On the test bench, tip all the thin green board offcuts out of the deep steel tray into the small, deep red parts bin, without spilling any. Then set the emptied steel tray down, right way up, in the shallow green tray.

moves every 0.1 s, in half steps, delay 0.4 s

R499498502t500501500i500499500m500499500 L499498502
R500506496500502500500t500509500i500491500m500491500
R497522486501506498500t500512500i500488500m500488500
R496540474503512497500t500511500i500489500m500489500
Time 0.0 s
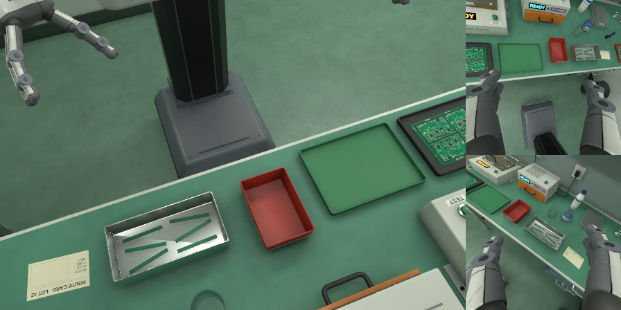C560 R436600346557562446446479419126t500425646i512574647m488574647e407569402 L557598391487581443405474485126t500575645i512426647m488426647e552559445

R494558463504516495500t500508499i500490499m500490499
R493570456504520495500t500507500i500489500m500489500
R493576451504522495500t500506500i500489500m500489500
R493578451504522495500t500506500i500488500m500488500
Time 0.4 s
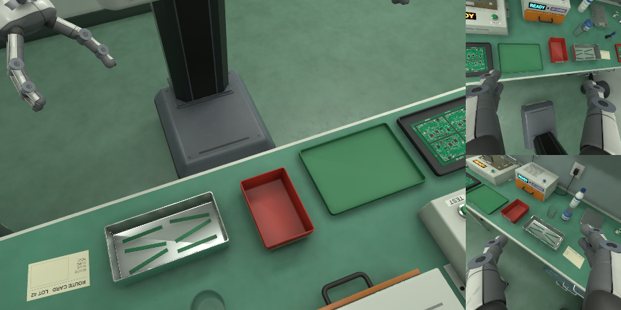C560 R436603343556562444443480421112t500435646i512564647m488564647e408571401 L557598391487581443405474485126t500575645i512426647m488426647e552559445

R493578451504522495500t500507500i500489500m500489500
R493576451505522493500t500507500i500489500m500489500
R493576451505522493500t500508500i500488500m500488500
R493578449504522495500t500509500i500488500m500488500
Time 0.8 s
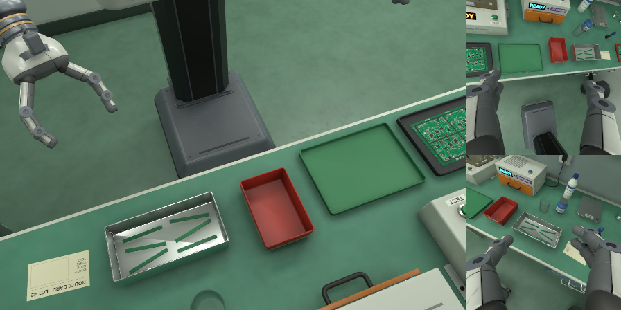C560 R434619333549562439431485429092t500443646i512552647m488552647e409583396 L557598391487581443405474485126t500575645i512426647m488426647e552559445

R495578450504522495500t500509500i500488500m500488500
R497578451504522495500t500509500i500489500m500489500
R496578453504524495500t500509500i500495500m500495500
R498576454505522493500t500512500i500495500m500495500
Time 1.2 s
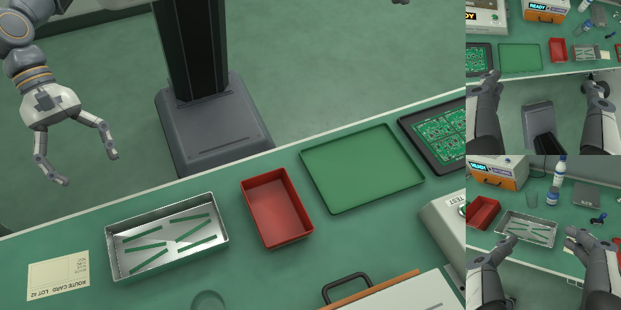C560 R432637322542562434420491441071t500451646i512539647m488539647e411596388 L557598391487581443405474485126t500575645i512426647m488426647e552559445

R501570457504520495500t500512500
R502554466503516497500t500503499i500496499m500496499
R502536479503510497500t500512497i500489497m500489497
R502520490501506498500t500504499i500498499m500498499
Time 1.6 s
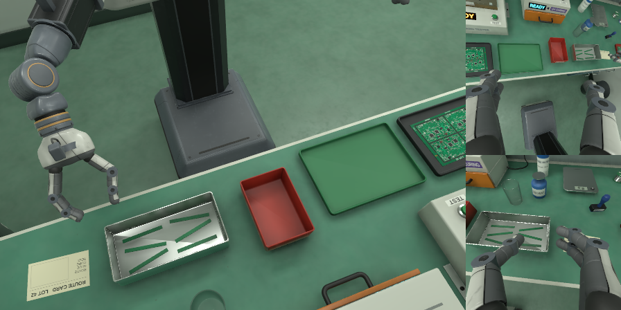C560 R431655310533563430411496455050t500462646i512528647m488528647e414610379 L557598391487581443405474485126t500575645i512426647m488426647e552559445

R500506496500504500500t500512497i500493498m500493498
R500500500t500499501i500506501m500506501
hold
R499498502
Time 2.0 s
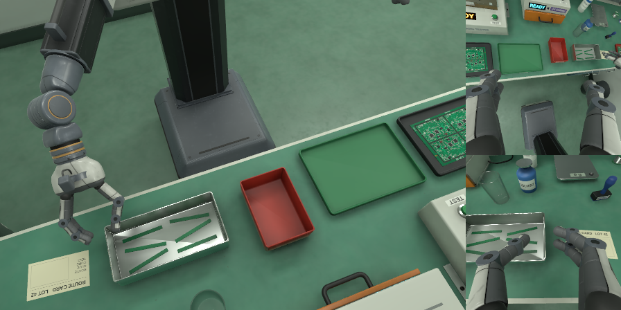C560 R432667304527564428407500464032t500472644i512521645m488521645e417620372 L557598391487581443405474485126t500575645i512426647m488426647e552559445

Ri500503501m500503501
hold
hold
hold
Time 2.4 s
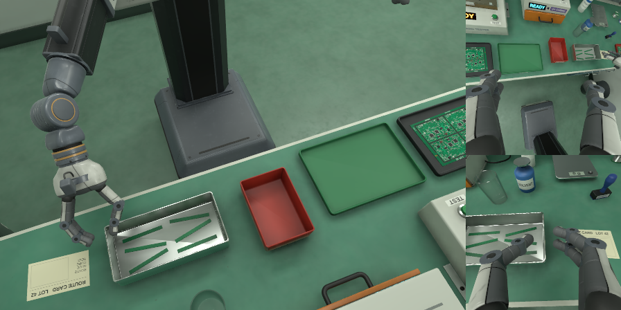C560 R432667303526564428406500466032t500475645i512524646m488524646e418622371 L557598391487581443405474485126t500575645i512426647m488426647e552559445

hold
R499496502
hold
R499496502
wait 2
R501506498t500504500i500495500m500495500
R502516494501502498500
R505528489i500495500m500495500
R506536485t500504500i500495500m500495500
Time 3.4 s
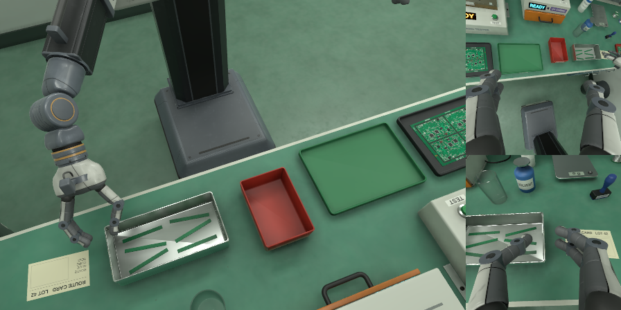C560 R432667303526564428406500465036t500474645i512526647m488526647e417621371 L557598391487581443405474485126t500575645i512426647m488426647e552559445

R506538481t500500501i500499500m500499500
R506536481t500507498i500494498m500494498
R506526485t500502500i500498500m500498500
R506514492t500508497i500494498m500494498
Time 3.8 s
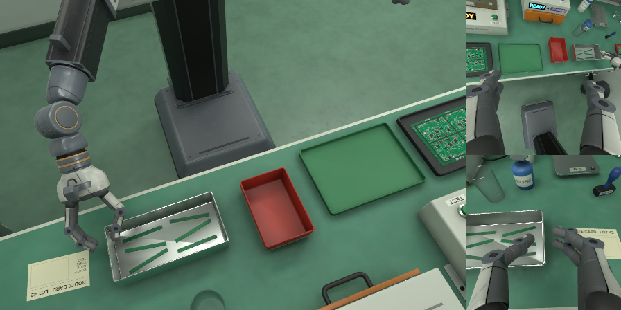C560 R432672301526564428406501466027t500477645i512522647m488522647e418625370 L557598391487581443405474485126t500575645i512426647m488426647e552559445

R503506497t500499501i500500501m500500501
Rt500506499i500496499m500496499
R499498502t500497502i500502501m500502501
hold
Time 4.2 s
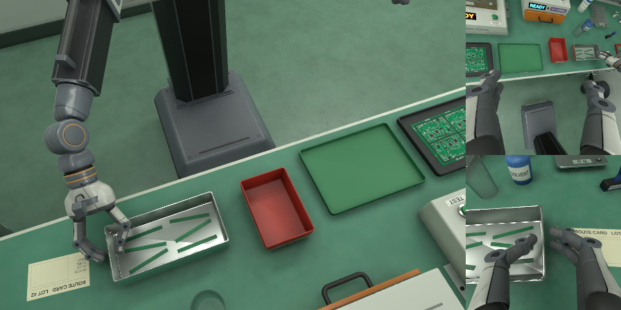C560 R434680297526564428406501466019t500482644i512518646m488518646e419631365 L557598391487581443405474485126t500575645i512426647m488426647e552559445

hold
R498500499t500503501i500497501m500497501
R499504497t500505500
Rt500506500i500495500m500495500
Rt500506500i500494500m500494500
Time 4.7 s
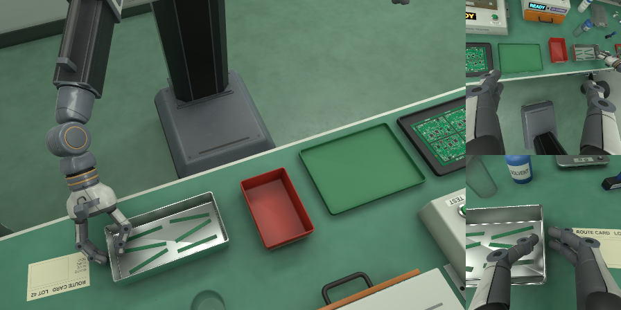C560 R434680297526564428406501466016t500483645i512516646m488516646e419633365 L557598391487581443405474485126t500575645i512426647m488426647e552559445

Rt500505500i500494500m500494500
Rt500506500i500495500m500495500
Rt500506500i500494500m500494500
R499498502t500502499i500499499m500499499
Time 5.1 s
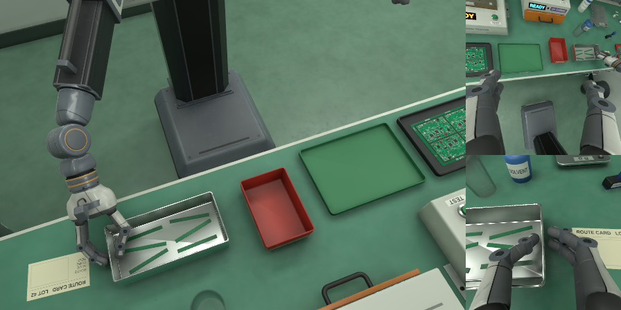C560 R434681296526564428406501466011t500486646i512514647m488514647e419633364 L557598391487581443405474485126t500575645i512426647m488426647e552559445

Rt500511494i500492496m500492496
R499498502t500520487i500484491m500484491
R499494502499500502500t500527483i500479489m500479489
R499482502500500504500t500525484
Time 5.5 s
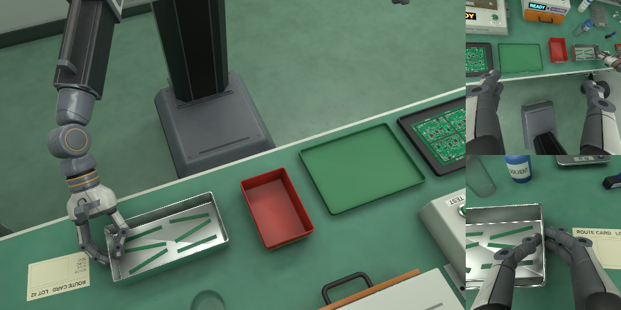C560 R434681296526564428406501466001t500491646i512509647m488509647e419633364 L557598391487581443405474485126t500575645i512426647m488426647e552559445

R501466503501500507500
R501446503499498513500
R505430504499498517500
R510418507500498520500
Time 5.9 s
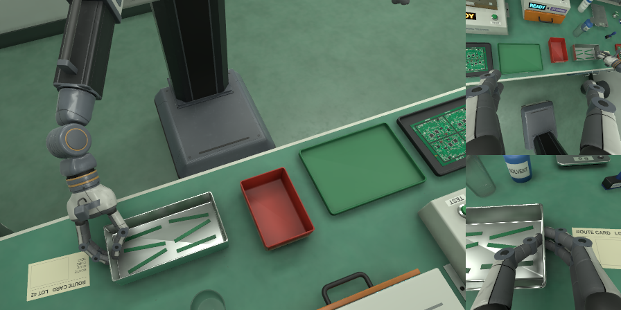C560 R434681297525565428406500466000t500493645i512507646m488507646e419633364 L557598391487581443405474485126t500575645i512426647m488426647e552559445

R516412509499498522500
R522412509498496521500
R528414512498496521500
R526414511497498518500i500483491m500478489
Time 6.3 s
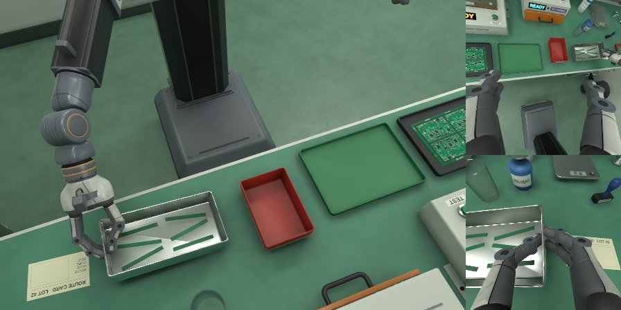C560 R434669297519567428407490465000t500493645i512506646m488508646e422624365 L557598391487581443405474485126t500575645i512426647m488426647e552559445

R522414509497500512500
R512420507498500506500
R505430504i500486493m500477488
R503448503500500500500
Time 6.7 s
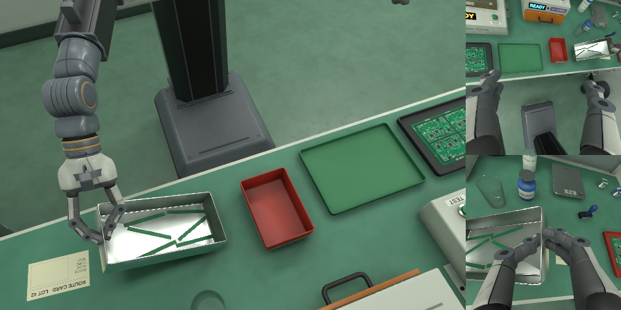C560 R439651299510569428411474463000t500492645i512505645m488508646e431608367 L557598391487581443405474485126t500575645i512426647m488426647e552559445

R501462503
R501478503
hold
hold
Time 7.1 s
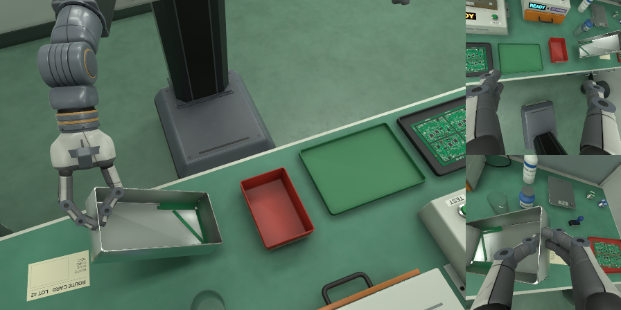C560 R441635299506568427412469464000t500492645i512504645m488509646e435594369 L557598391487581443405474485126t500575645i512426647m488426647e552559445

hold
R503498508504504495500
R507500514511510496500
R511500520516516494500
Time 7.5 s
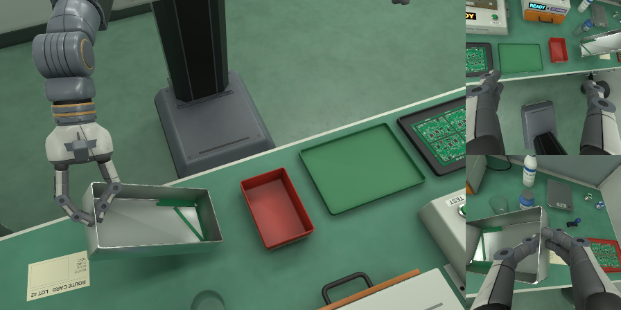C560 R442632299506568427412468464000t500491645i512504645m488508646e436591369 L557598391487581443405474485126t500575645i512426647m488426647e552559445

R513498525518522493500
R515496530520526493500
R519494532521526492500
R519494532522526490500
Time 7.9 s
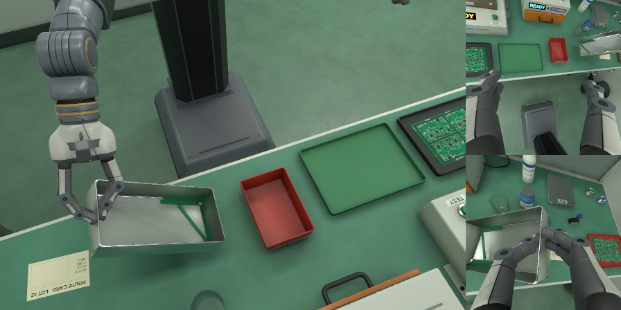C560 R443633301503572430410472467000t500491645i512504645m488508646e437590369 L557598391487581443405474485126t500575645i512426647m488426647e552559445

R521494533522528490500
R520494535522528490500
R522494535522526490500
R522492535523524488500
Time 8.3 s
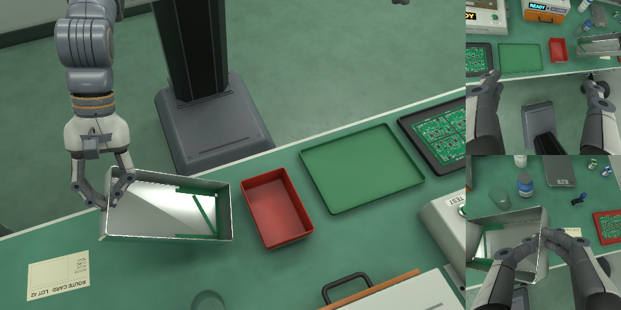C560 R446633307495581442404480481000t500491645i512504645m488508646e444586368 L557598391487581443405474485126t500575645i512426647m488426647e552559445

R524490536521524487500
R527492540522526485500
R527492540522526485500
R527492538520526485500
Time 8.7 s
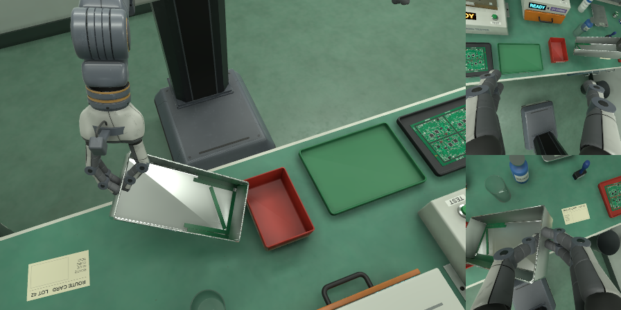C560 R451633315490590458401488499000t500491646i512505645m488508646e451581366 L557598391487581443405474485126t500575645i512426647m488426647e552559445

R528494540520526485500t500528483i500486494
R532496542520524483500
R532498542520524483500
R534502543519524482500
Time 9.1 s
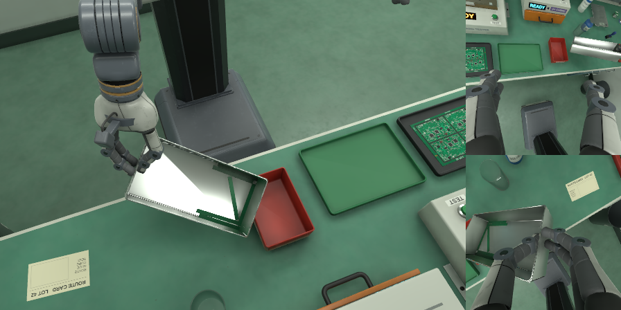C560 R456632323492596474402496517000t500491646i512505645m488508646e455577364 L557598391487581443405474485126t500575645i512426647m488426647e552559445

R536504544518524479500
R538506544518524479500
R538508544518524479500
R540508543518524479500
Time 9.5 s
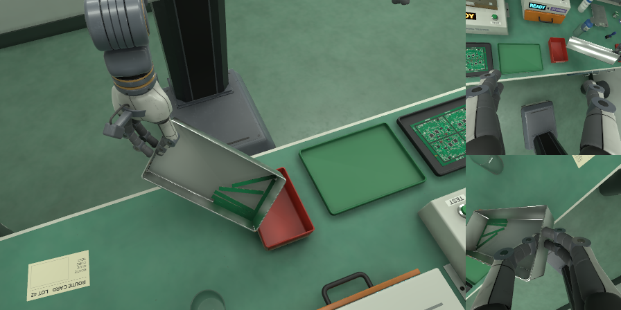C560 R464632332499599490407503535000t500491646i512506645m488507646e457575363 L557598391487581443405474485126t500575645i512426647m488426647e552559445

R542510544516524478500
R545512543515524476500t500528482i500485493m500481489
R546514544515524476500
R548514545513522475500
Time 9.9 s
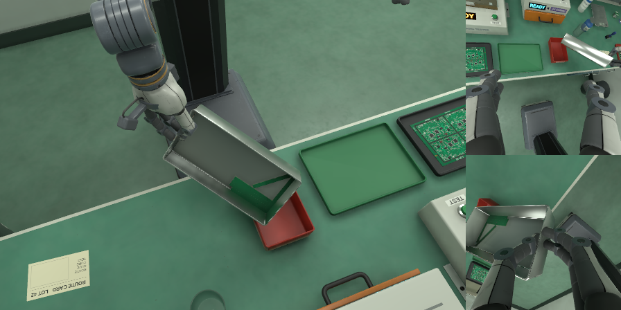C560 R473635342512599502416509553000t500490646i512506646m488506646e458577365 L557598391487581443405474485126t500575645i512426647m488426647e552559445

R550516545511522474500
R553518544510522472500
R554520543510522472500
R553520540507520473500
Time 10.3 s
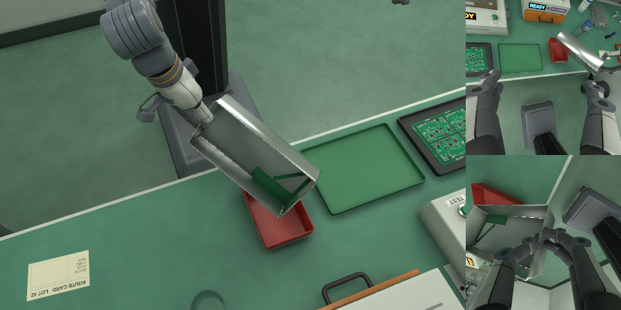C560 R483639351528595510429514569000t500490646i512506646m488506645e459582369 L557598391487581443405474485126t500575645i512426647m488426647e552559445

R550518536507518475500
R538512527504514480500t500529481m500483491
R523506518502508486500
R511502511499504491500
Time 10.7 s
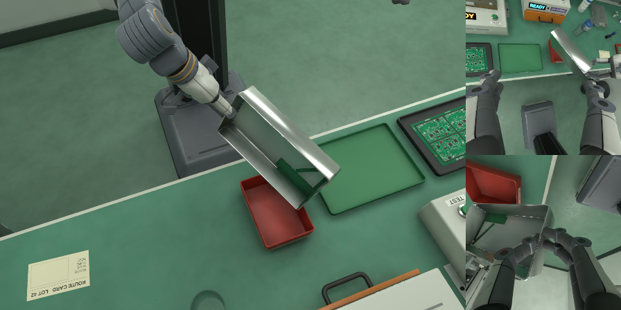C560 R496644361548587511445520581000t500490646i512506645m488505645e459590377 L557598391487581443405474485126t500575645i512426647m488426647e552559445

R504500506
R503496503
R501496503497500497500
hold
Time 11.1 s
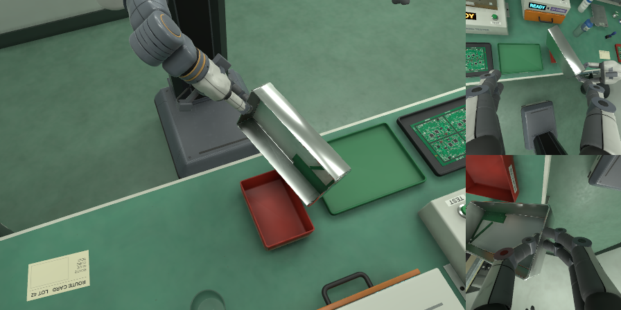C560 R503647366558581510455522586000t500491646i512507646m488505645e460596384 L558598391487581443405474485126t500575645i512426647m488426647e552559445

R497496501
hold
hold
R498498504501502494500
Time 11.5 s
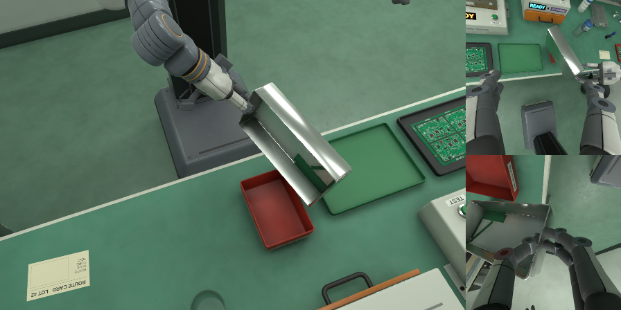C560 R504647366559580509456523587000t500491646i512507646m488505645e460597385 L558598391487581443405474485126t500575645i512426647m488426647e552559445

R497500507503506488500
R496504509503508484500
R495506511504510480500
R495504511506510481500
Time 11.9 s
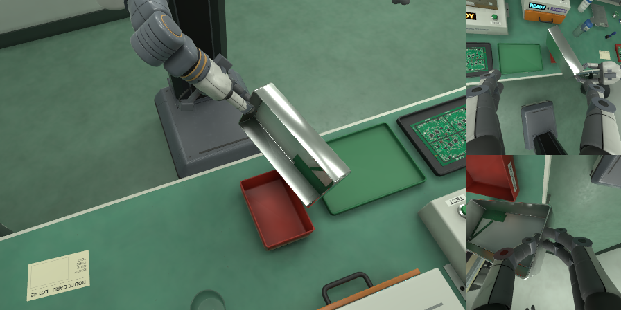C560 R504647366560580509456523587000t500491646i512507646m488505645e460597384 L558598391487581443405474485126t500575645i512426647m488426647e552559445

R496504509505510483500i500482492m500484492
R498504506504506485500
R497502503504502486500
R497500501504500486500t500529481m500486493
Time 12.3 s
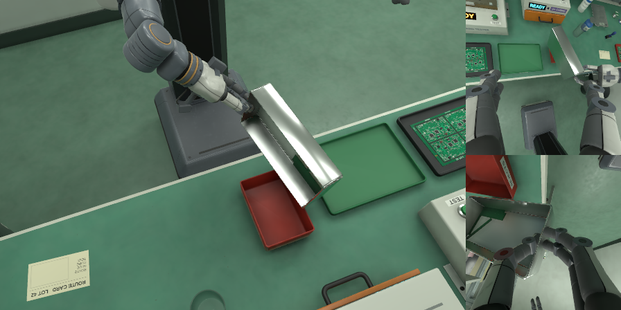C560 R504649368569572508465524590000t500491646i512508646m488505645e455601387 L558598391487581443405474485126t500575645i512426647m488426647e552559445

R497500501503500488500
R497500501503500488500
R497498501501500487500
R497498501502498486500
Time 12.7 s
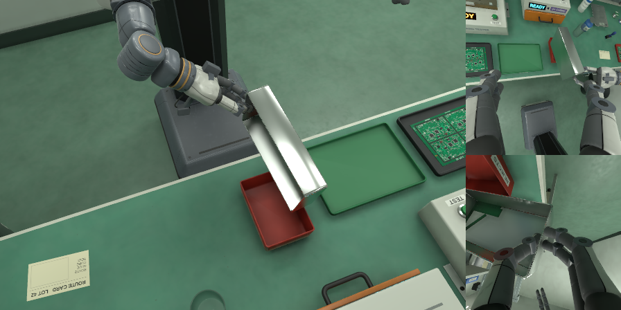C560 R504650368576564508471523593000t500491646i512508646m488504645e451606388 L558598391487581443405474485126t500575645i512426647m488426647e552559445

R497498501502498486500i500480491m500487494
R497498501503498484500
R497498501503498482500
R497500501504498480500
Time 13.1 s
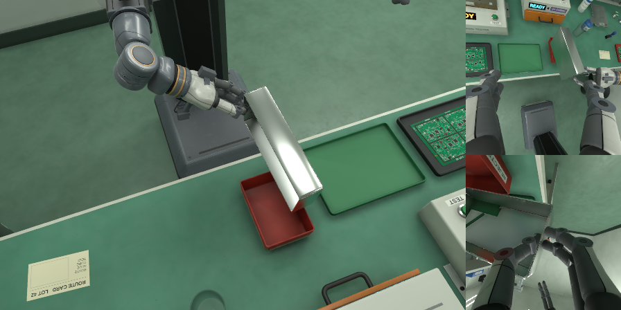C560 R504650368581557511472522594000t500491646i512509646m488504645e449610386 L557598391487581443405474485126t500575645i512426647m488426647e552559445

R497500501503498477500
R497500501503498477500t500529480i500479490m500489494
R497500501503496477500
R497502503502496479500
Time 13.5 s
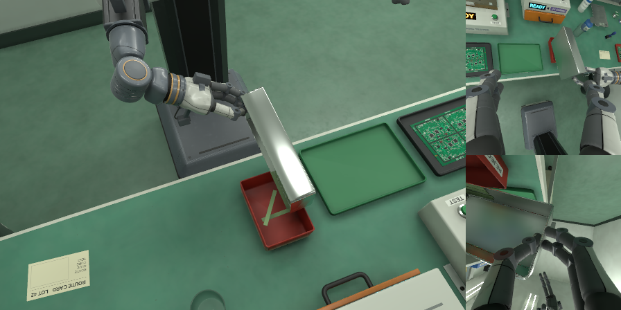C560 R503650368587547514474521594000t500491646i512509646m488503645e446615384 L557598391487581443405474485126t500575645i512426647m488426647e552559445

R497502501503498484500
R497498501500498489500t500528481i500477489m500489495
hold
hold
